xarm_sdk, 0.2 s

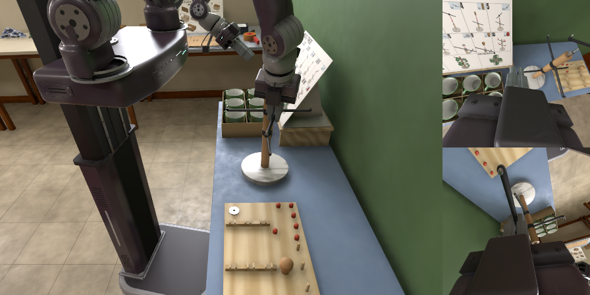R 426 -56 330, -2 33 -94, -99 13 7, 8. L 311 286 369, 77 -9 -63, -11 -99 0, 4. Base. Camera 446 -699 686, -20 79 -58, 97 22 -4
right.set_servo_cartesian([426.0, -55.8, 329.9, 175.9, 18.7, -98.7])
right.set_gripper_position(70)
left.set_servo_cartesian([311.4, 285.5, 368.7, 179.6, -50.8, -5.9])
left.set_gripper_position(37)
base.move(0.0, 0.0, 0.0)

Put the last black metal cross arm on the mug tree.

right.set_servo_cartesian([404.5, -11.8, 371.4, 176.0, 19.3, -96.0])
right.set_gripper_position(0)
left.set_servo_cartesian([311.2, 285.5, 368.9, 179.5, -50.9, -5.9])
left.set_gripper_position(64)
base.move(0.1, 0.1, 0.0)
